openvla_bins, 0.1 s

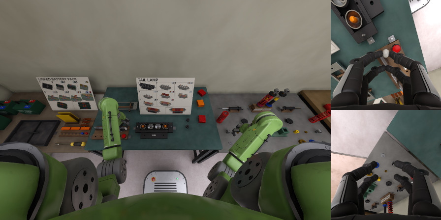R 474 166 721, 11 45 89, -63 -66 41, 37, tips 18 -27 147, 18 27 147, -18 27 147, -18 -27 147. L -291 116 785, -1 55 83, -49 73 -49, 11, tips 18 13 146, 18 -14 147, -18 -6 143, -18 6 143. Base. Head 0 57. Camera 821, 0 -54 -84

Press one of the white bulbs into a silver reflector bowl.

128 128 128 128 128 128 75 128 128 128 128 128 128 128 128 128 128 128 128 152 124 131 128 138 144 0 128 128 128 128 128 128 128 128 128 128 128 128 128 128 128 128 128
